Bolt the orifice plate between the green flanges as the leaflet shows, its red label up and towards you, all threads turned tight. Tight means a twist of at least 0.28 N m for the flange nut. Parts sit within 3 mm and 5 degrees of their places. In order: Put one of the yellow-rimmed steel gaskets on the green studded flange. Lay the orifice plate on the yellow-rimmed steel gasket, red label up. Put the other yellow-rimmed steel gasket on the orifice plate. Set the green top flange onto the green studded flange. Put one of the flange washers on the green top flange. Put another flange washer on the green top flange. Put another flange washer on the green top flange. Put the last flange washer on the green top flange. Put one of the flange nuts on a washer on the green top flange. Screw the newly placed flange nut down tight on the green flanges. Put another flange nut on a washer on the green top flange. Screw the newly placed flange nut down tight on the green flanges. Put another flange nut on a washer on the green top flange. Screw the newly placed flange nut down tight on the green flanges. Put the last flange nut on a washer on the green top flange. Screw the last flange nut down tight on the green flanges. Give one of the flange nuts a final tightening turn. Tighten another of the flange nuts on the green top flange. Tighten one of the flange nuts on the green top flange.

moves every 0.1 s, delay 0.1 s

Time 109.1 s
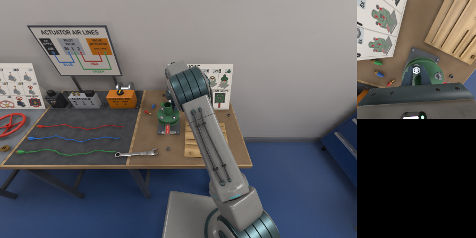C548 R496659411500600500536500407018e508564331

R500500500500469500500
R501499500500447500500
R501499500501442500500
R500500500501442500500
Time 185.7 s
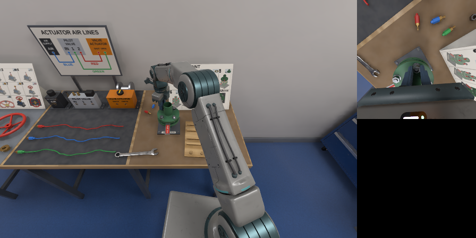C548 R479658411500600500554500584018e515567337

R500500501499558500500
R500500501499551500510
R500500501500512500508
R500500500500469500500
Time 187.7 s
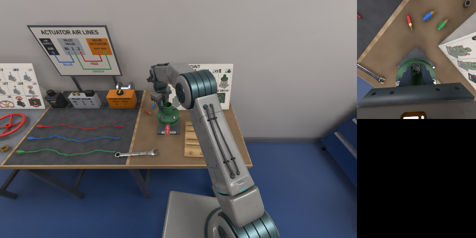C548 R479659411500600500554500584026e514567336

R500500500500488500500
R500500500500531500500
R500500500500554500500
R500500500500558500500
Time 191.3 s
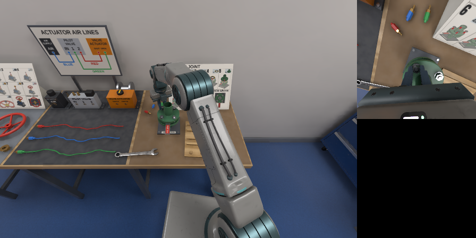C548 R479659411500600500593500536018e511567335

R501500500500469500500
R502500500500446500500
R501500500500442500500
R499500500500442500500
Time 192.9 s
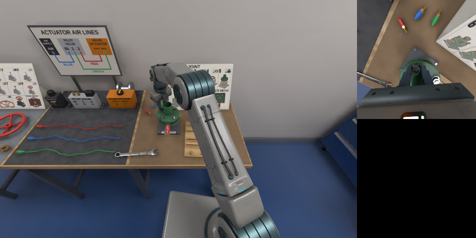C548 R479659411500600500571500571026e512568335

R500500500500450500474
R500500500500488500500
R501500500500531500500
R501500500500554500500
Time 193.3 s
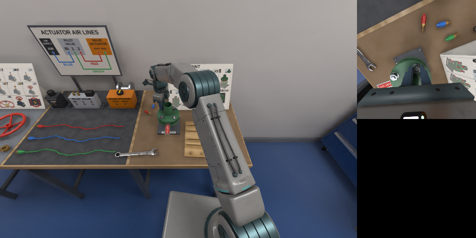C548 R479659411500600500536500593018e516568337

R501500500500558500500
R500500500500558500500
R500500500500550500510
R500500500500512500508
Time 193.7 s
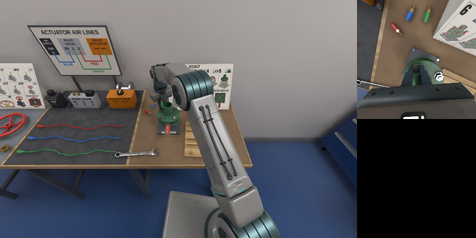C548 R479659411500600500593500536019e511567335

R500500500500469500500
R501500500500447500500
R501500500500442500500
R500499500501442500500
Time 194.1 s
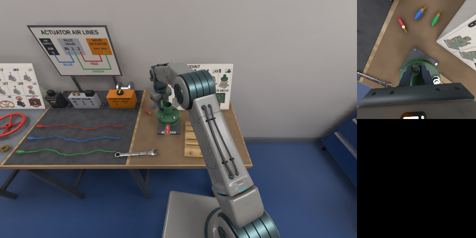C548 R479659411500600500571500571026e512568336

R500499500501450500474
R500500500500488500500
R501500500500531500500
R500500500500554500500
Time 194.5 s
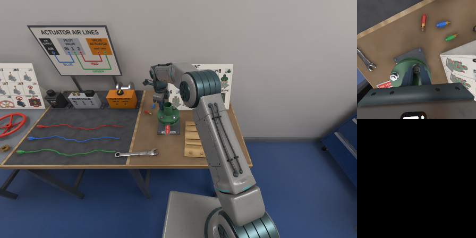C548 R479659411500600500536500593018e516568337

R500500500500558500500
R500500500499558500500
R500500500499550500510
R500500500500512500508e493501498
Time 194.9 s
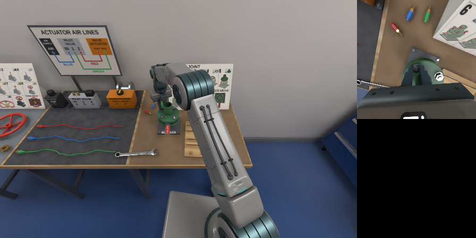C548 R479659411500600500593500536018e512567335

R500500500500469500500
R501500500500447500500
R501500501500442500500
R500500500501442500500
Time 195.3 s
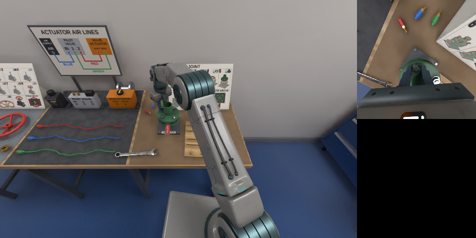C548 R479659411500600500571500571026e512567335

R500500500501446500500
R500499500500465500500
hold
R500500499500498500500
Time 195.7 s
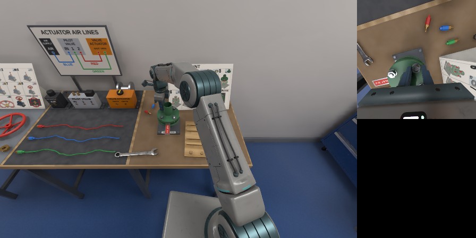C548 R479659411500600500516500599026e516568337

hold
hold
R500500500500524500474
R500500500500547500500
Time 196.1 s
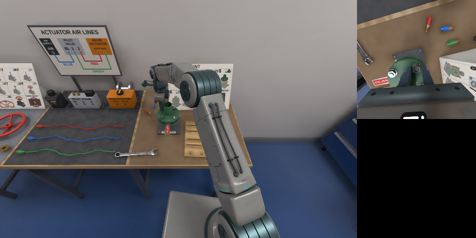C548 R479659411500600500518500598026e517568337

R499500500500557500500
R500500501500557500500
R500500501500558500500
R500500501500550500508
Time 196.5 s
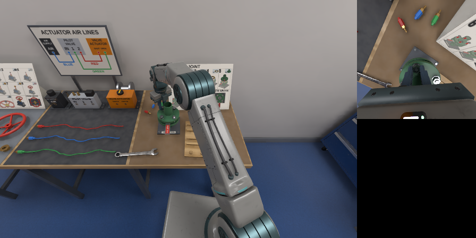C548 R479659411500600500584500554018e512567335

R500500501500512500500
R501500500500469500500
R501500500500447500500
R501499500500442500500
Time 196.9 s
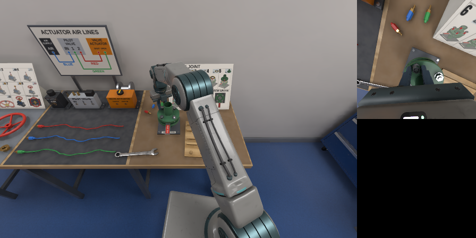C548 R479659411500600500584500555026e511567335

R500500500500442500500
R500500500500450500474
R500500500500488500500
R500500500500531500500
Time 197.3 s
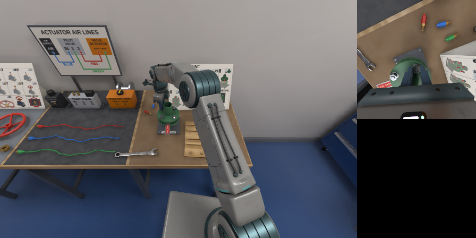C548 R479659411500600500526500597019e516568337

R500500500500554500500
R500500500500558500500
R500500500500558500500
R500500500500550500510
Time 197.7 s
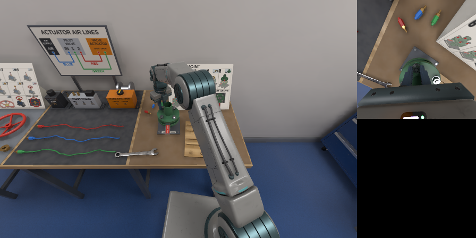C548 R479659411500600500584500554018e513567336

R500500500500512500508
R500500500500469500500
R502500501500447500500
R501500500500442500500
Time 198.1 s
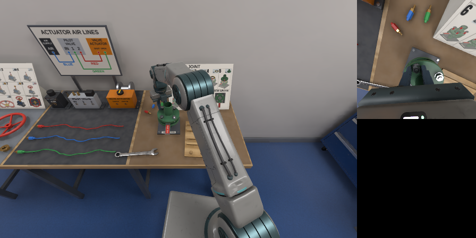C548 R479659411500600500584500555026e511567335

R500500500500442500500e509501504
R500499500500450500474
R500500500500489500500
R500500500500531500500
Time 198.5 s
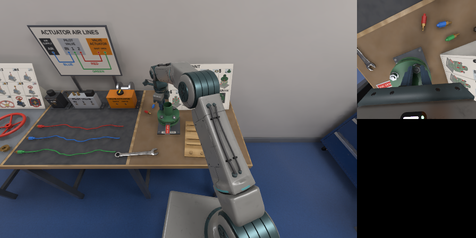C548 R479659411500600499526501597019e516568337

R500500500500553500500
R500500500500558500500
R500500500500558500500
R500500500500550500510
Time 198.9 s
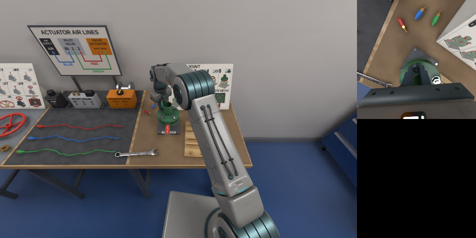C548 R479659411500600500584500554018e512567335

R500500500500512500508
R501500500500470500500
R501500500500447500500
R501500500500442500500
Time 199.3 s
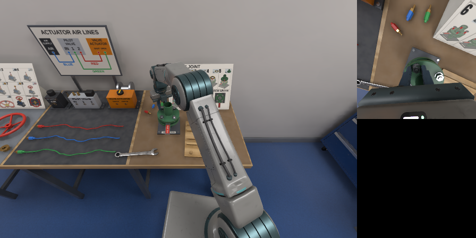C548 R479659411500600500584500554026e511567335

R500500500500441500500
R500499500501449500474
R500500500501489500500
R500500500500531500500
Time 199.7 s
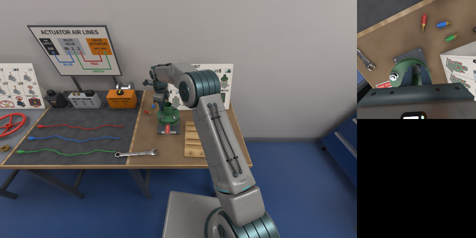C548 R479659411500600500525500597019e516568337

R500500500499553500500
R500500500499558500500
R500500501500558500500
R500500501500550500510
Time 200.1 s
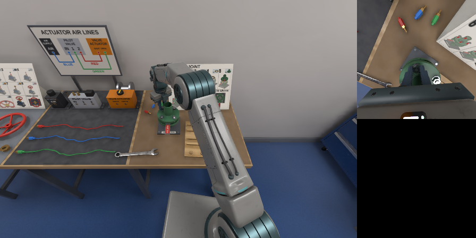C548 R479659411500600500584500554018e512567336

R500500501500512500508
R501500500500470500500
R501500500500447500500
R500499500500442500500
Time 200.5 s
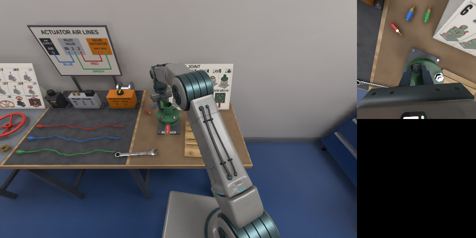C548 R479659411500600500584500554026e511568335

R500500500500442500500
R500500500500449500474
R500500500500488500500
R501500500500531500500
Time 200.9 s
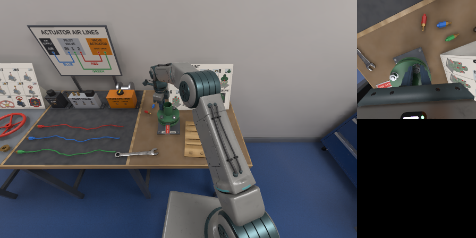C548 R479659411500600499525501597019e516568338

R501500500500554500500
R501500500500558500500
R501500500500558500500
R500500500500550499510
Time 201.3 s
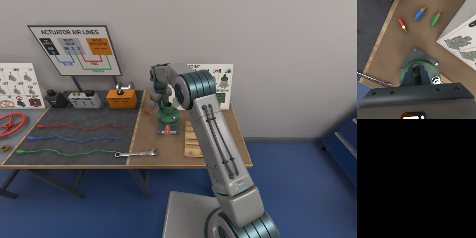C548 R479659411500600500584500554018e513568336

R500500500500512499508e493501497
R500500500500469500500
R501500500500447500500
R501500500500442500500
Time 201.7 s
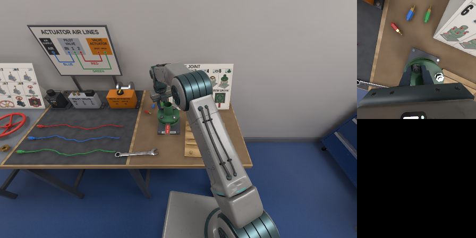C548 R479659411500600500584500555026e511568335

R500500500500442500500
R500500500500446500500
R500499500500465500500
hold
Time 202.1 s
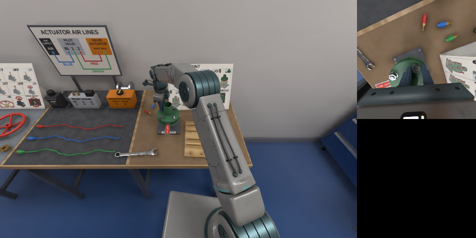C548 R479659411500600500520500598026e516568337

hold
hold
R500500500500523501474
R500500500500546500500
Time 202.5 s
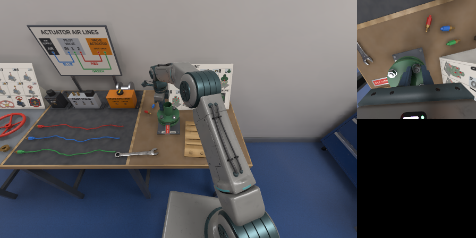C548 R479659411500600500518500598026e517568338

R500500500500557500500
R500500500500558500500
R500500500500558500500
R500500500500551500508
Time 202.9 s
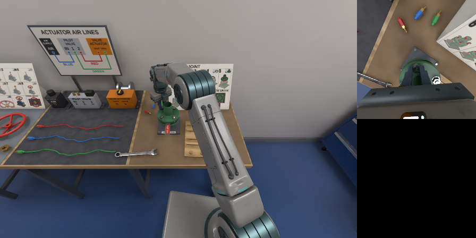C548 R479659411500600500584500554018e512568336

R500500500500512500500
R501500500500469500500
R502500501500446500500
R501500500500442500500
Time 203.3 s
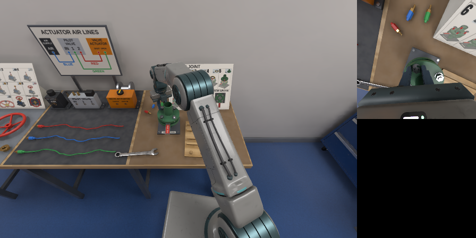C548 R479659411500600500584500555026e511567335

R500500500500442500500
R500500500500450500474
R500500500500489500500
R500500500501531500500
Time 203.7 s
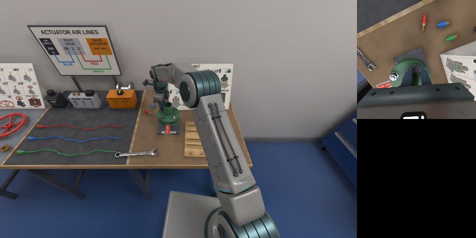C548 R479659411500600499526501597019e516568338

R500500500500553500500
R500500500500558500500
R500500501500558500500e483500493
R500500501500550500510
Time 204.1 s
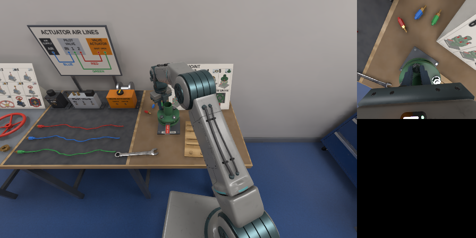C548 R479659411500600500584500554018e513567336

R500500501500512500508
R500500501500469500500
R501500500500447500500
R501500499500442500500
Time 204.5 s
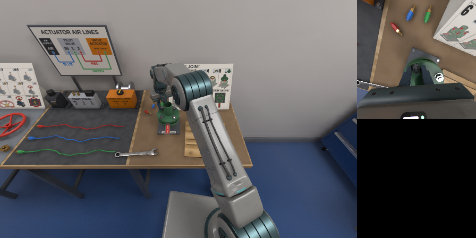C548 R479659411500600500584500555026e511568335

R500500499501442500500
R500500500501450500474
R500499500500489500500
R500499500499531500500
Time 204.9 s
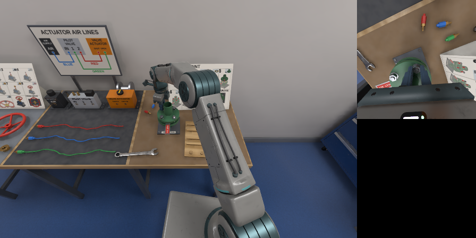C548 R479659411500600500526500597019e516568337

R500500500500553500500
R500500500500558500500
R500500500500558500500
R500500500499550500510
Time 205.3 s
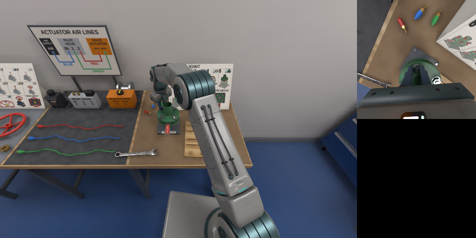C548 R479659411500600500584500554018e512567335

R500499500500512500508
R501500501500469500500
R501500500500446500500
R501500500500442500500
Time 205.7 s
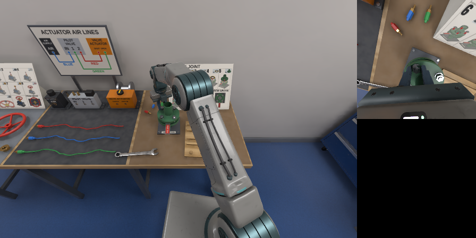C548 R479659411500600500584500555026e511567335

R500500499500442500500
R500500500500450500474
R500500500500489500500
R500500500500531500500
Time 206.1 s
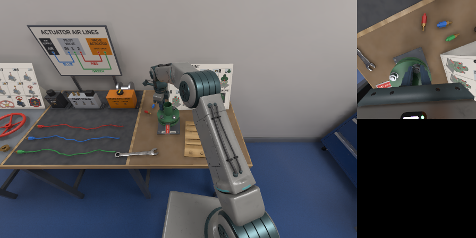C548 R479659411500600499525501597019e516568338

R500500500500554500500
R500500500500558500500
R500500500500558500500
R500500501500550500510
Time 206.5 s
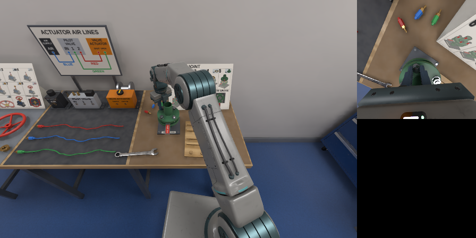C548 R479659411500600500584500554018e513568336

R500500501500512500508
R500500500500469500500
R502500500500446500500
R501499500500442500500e509500504
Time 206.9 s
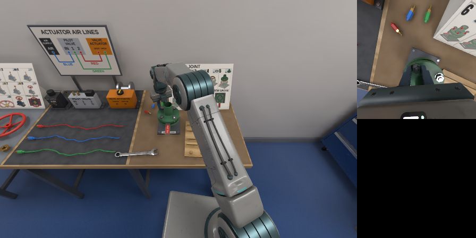C548 R479659411500600500584500555026e511568335

R500500500500442500500
R499500499501450500474
R501500500500489500500
R501500500500531500500
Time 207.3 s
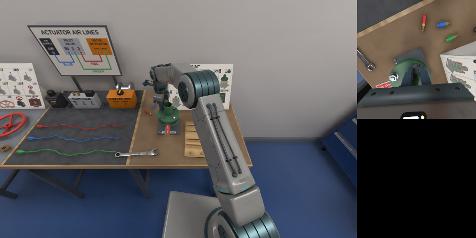C548 R479660411500600500526500597019e515568337

R501500500500553499500
R501500500500558500500
R500500500500559500500
R500500500499551500510
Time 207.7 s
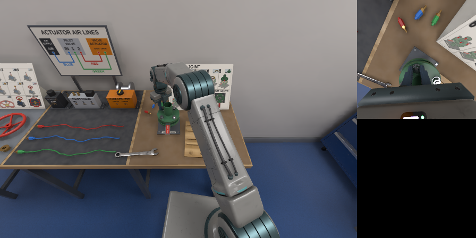C548 R479660411500600500584500554018e512568335

R500500500500511500508
R501500500500469500500
R501499500500447500500
R501500500500442500500
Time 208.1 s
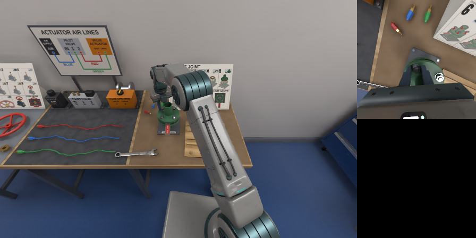C548 R479660411500600500584500555026e511568335

R500500500500442500500
R500500500500446500500
R500500500501465500500
R500500500
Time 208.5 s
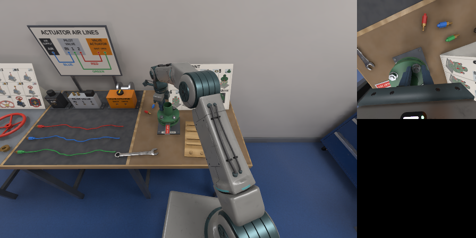C548 R479660411500600500520500598026e516568337

R499499499500498500500
hold
hold
R500500500500524500474
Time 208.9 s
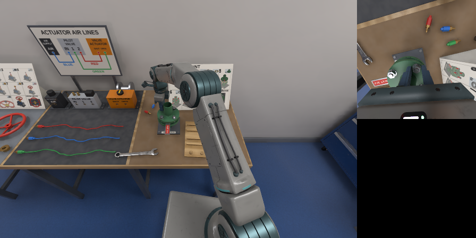C548 R479660411500600500515500599026e517568338

R501500500500547500500
R500500500500557500500
R500500500500557500500
R500500500500558500500
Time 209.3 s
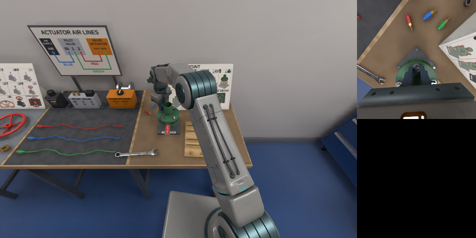C548 R479660411500600500571500571018e514568336

R500500500500551500510
R500500500500512500508
R500500501500469500500
R501500501500446500500
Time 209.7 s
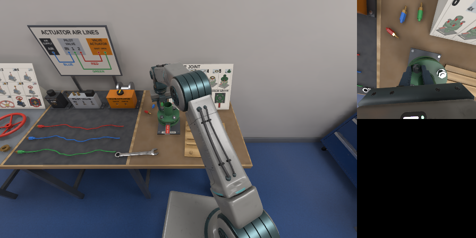C548 R479660411500600500593500537026e510567334

R501500500500442500500
R500500499500442500500
R500500500500450500474
R501500500500488500500
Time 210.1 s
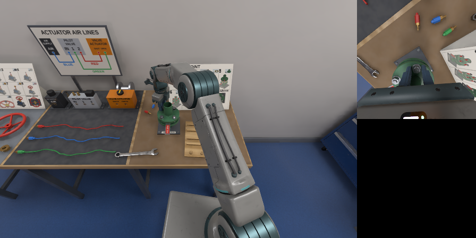C548 R479660411500600500536500593020e515568337

R501500500500531500500
R501500500500554500500
R501500500500558500500
R500500500500558499500
